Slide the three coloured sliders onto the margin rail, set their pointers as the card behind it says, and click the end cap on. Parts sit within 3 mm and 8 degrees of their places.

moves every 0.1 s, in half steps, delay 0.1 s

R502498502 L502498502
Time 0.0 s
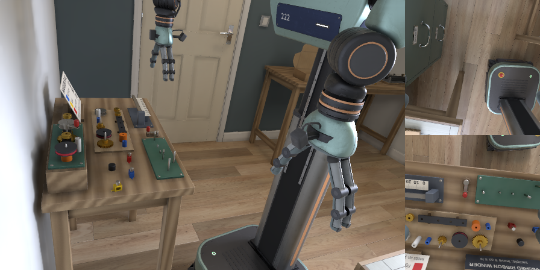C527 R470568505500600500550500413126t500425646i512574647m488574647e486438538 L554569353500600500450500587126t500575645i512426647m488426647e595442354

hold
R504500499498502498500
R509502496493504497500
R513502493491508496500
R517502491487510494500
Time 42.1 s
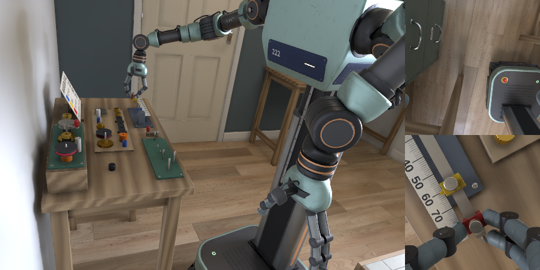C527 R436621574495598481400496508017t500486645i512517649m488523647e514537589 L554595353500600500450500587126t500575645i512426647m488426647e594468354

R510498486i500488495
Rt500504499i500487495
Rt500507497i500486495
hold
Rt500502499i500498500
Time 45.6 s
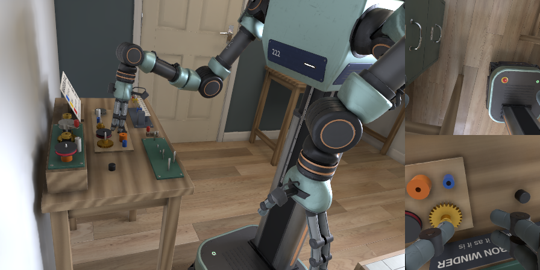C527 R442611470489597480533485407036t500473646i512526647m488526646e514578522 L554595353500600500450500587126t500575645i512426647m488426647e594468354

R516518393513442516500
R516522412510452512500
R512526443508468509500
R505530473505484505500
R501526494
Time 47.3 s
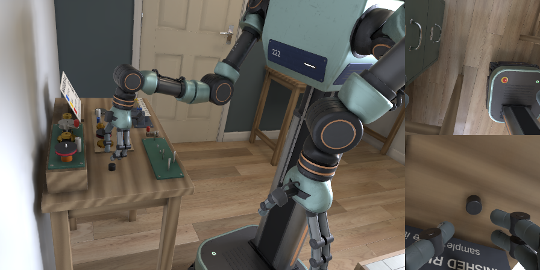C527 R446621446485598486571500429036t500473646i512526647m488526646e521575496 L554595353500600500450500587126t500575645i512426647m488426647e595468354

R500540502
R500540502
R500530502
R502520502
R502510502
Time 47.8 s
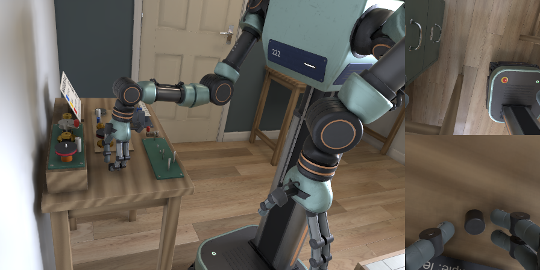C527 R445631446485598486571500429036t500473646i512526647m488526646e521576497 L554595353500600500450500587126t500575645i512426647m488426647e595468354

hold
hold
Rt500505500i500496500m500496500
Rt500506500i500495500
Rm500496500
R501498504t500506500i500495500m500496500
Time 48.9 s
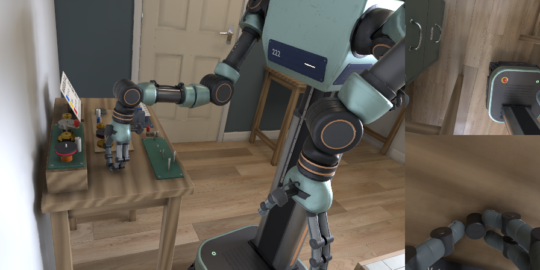C527 R446632446485598486571500429017t500484646i512517647m488519646e522576497 L554595353500600500450500587126t500575645i512426647m488426647e595468354

Rm500496500
Rt500508497i500494498m500496499
Rt500521491i500485495m500489495
Rt500525487i500482492m500485493
Rt500523488
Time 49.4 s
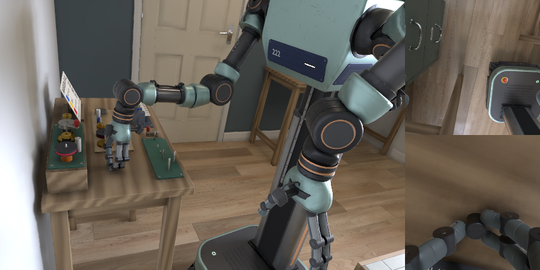C527 R446632446485598486571500429012t500487646i512516647m488516647e522576497 L554595353500600500450500587126t500575645i512426647m488426647e595468354

Ri500481492m500483493
hold
Rt500523488i500480492m500482492
Rm500481492
hold
R500494502t500524487i500479491m500480492
R500476502t500525486i500478491m500480491
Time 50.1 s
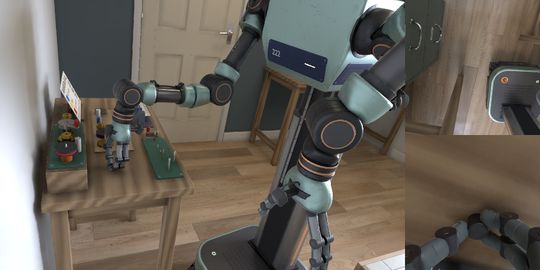C527 R446632446485598486571500429010t500488645i512516646m488516646e522576497 L554595353500600500450500587126t500575645i512426647m488426647e595468354

R500458502498500498500
R503454506495506497500t500526485i500478490m500479490
R505460515493516493500i500477490
R510468531485536485500t500527484m500478490
R514472544475556476500i500476489
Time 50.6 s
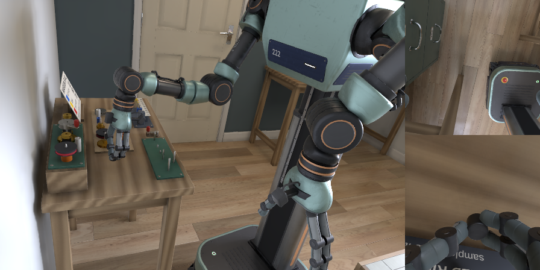C527 R446622448488598482564494423010t500488645i512515647m488516646e521576498 L554595353500600500450500587126t500575645i512426647m488426647e595468354

R517470556471570467500t500529483i500475488m500477489
R519470559470574461500
R517470560471576457500
R519474557473576454500
R518474554476572450500
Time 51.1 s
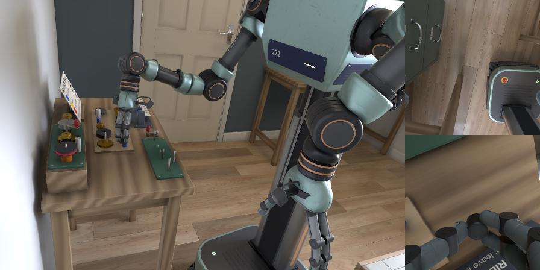C527 R451614462501592461495461408010t500489645i512515646m488516646e518580520 L554595353500600500450500587126t500575645i512426647m488426647e595468354

R518476554477570445500
R518478552479568445500
R518480550483568442500
R517480548484566438500
R519482545486564436500
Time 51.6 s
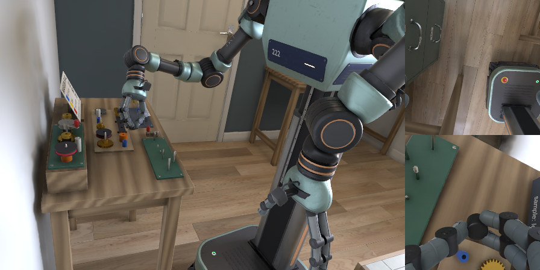C527 R456608476512579440423469444010t500489645i512515646m488516646e517575548 L554595353500600500450500587126t500575645i512426647m488426647e595468354

R519482547489564433500
R521482549491560430500
R522480553492556428500
R523478555496554425500
R522478553498548425500
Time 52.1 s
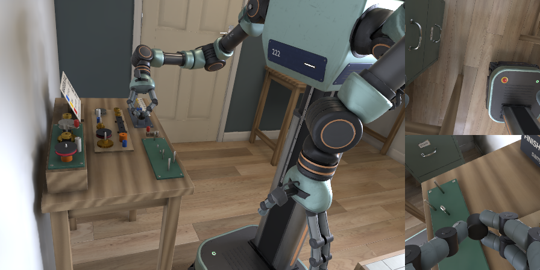C527 R461603489520562424404527497010t500489645i512515646m488516646e519565570 L554595353500600500450500587126t500575645i512426647m488426647e594468354

R522478553500544425500
R520480543501534439500
R516484532502524455500
R509492517501512473500
hold
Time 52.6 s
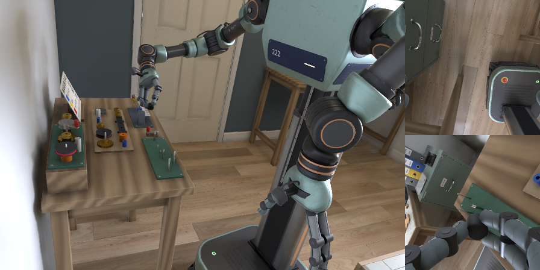C527 R466598500525551417437573526010t500489645i512515646m488516646e520551584 L554595353500600500450500587126t500575645i512426647m488426647e594468354

hold
hold
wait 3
R504498499
hold
hold
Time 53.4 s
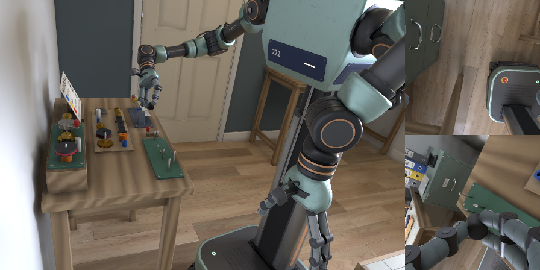C527 R466598500526550417438574525010t500489645i512515646m488516646e520552584 L554595353500600500450500587126t500575645i512426647m488426647e594468354

hold
B500497500
B500490500
B501478500
B501467500
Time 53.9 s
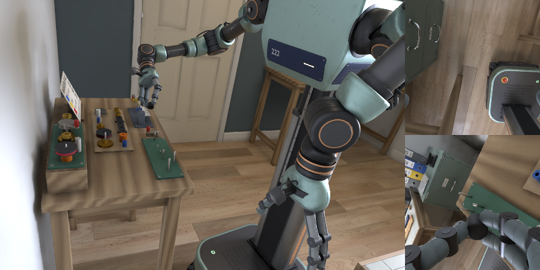C527 R465598501526550418438574526010t500489645i512515646m488516646e519552585 L553595355500600501450500587126t500575645i512426647m488426647e594468356

Rt500528484m500476488 B501456500
B501449500
B502443500
B502438500
R502498502 B501436500
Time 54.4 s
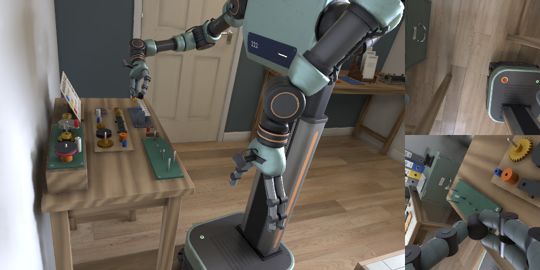C527 R451598525526550417438574525010t500488645i512515646m488515646e506552606 L538595378500600500450500587126t500575645i512426647m488426647e580468377

B501434500
B502436500
B502441500
B501448500
B501455500
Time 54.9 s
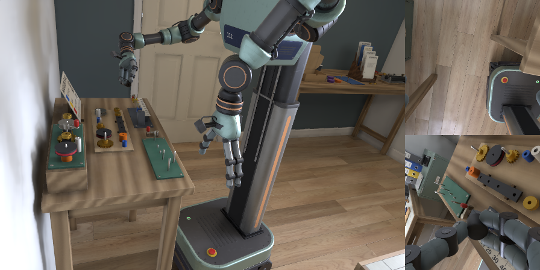C527 R432599555526550417438574525010t500488645i512515646m488515646e488551636 L520594409501600500450501587126t500575645i512426647m488426647e562468406

B501465500
B501474500
B500486500
hold
hold
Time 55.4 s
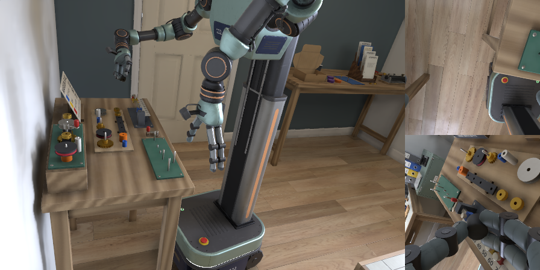C527 R425598568526550417438574525010t500488645i512515646m488515646e479551651 L512595421501600500450500587126t500575645i512426647m488426647e554468422

hold
hold
hold
R496510523492492510500
R496520544482482522500
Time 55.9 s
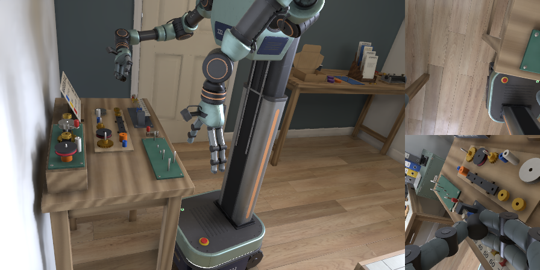C527 R425598568526550417437574524010t500488645i512515646m488515646e479551651 L513595420500600500450500587126t500575645i512426647m488426647e553468422

R495532562473476532500
R495542572467472541500
R500550573466472547500
R505556568467474551500
R514560554467476551500
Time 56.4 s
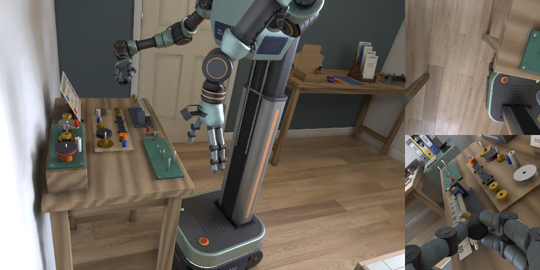C527 R424610586531536412413548489010t500488645i512515646m488515646e479557647 L513595420500600500450500587126t500575645i512426647m488426647e553468422

R522558532467480549500
R528550509466484545500
R528538489469488539500
R524522477478492524500
R518508474490496512500
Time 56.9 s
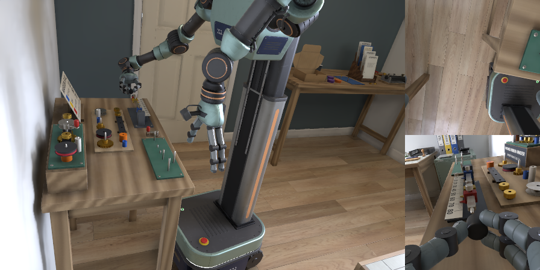C527 R430623590532521408405504468010t500488645i512515646m488515646e476566634 L513595420500600500450500587126t500575645i512426647m488426647e553468422

R509500482
hold
hold
hold
R504498499
R505498495498500500500
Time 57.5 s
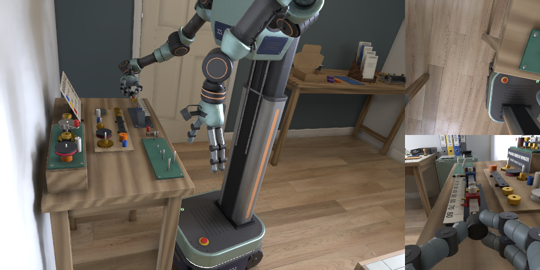C527 R431623586533520408406500467010t500488645i512515646m488515646e478568633 L513595420500600500450500587126t500575645i512426647m488426647e553468422

R507498493
R506498491
R506498491
R506498489
R506498489
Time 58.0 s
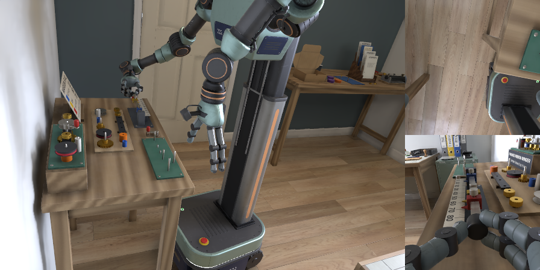C527 R432623584533519407406500467010t500488645i512515646m488515646e479568633 L513595420500600500450500587126t500575645i512426647m488426647e553468422

R506498491
R505498493
hold
hold
Rt500527485i500474488
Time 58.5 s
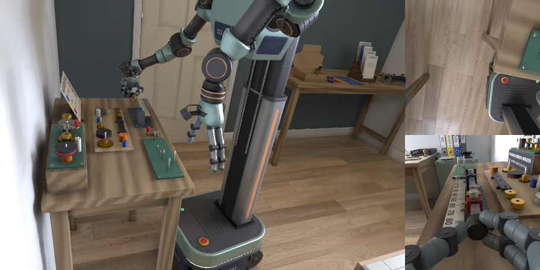C527 R433624583533519407406500467010t500488645i512515646m488515646e480569634 L513595421500600500450500587126t500575645i512426647m488426647e553468422

hold
R505496493
R508496486
R510498480
R512498475
R513496473t500530482i500476489m500478490
hold
